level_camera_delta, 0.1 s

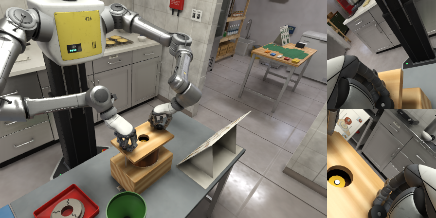R -95 612 622, -1 100 1, 90 1 -43, 23, tips 15 31 134, 27 70 136, 7 70 135, -12 47 60. L 45 613 768, -1 100 -2, 98 1 -20, 23, tips 15 -31 134, 26 -71 135, 7 -71 135, -11 -47 60. Base. Camera 865, 6 56 83, 100 -10 0

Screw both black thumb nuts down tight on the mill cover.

R501500502499557500485t501521493i497487496m499490496r500499500 L499500498501557498485t501480494i499510498m500510496r500501500 B500500500
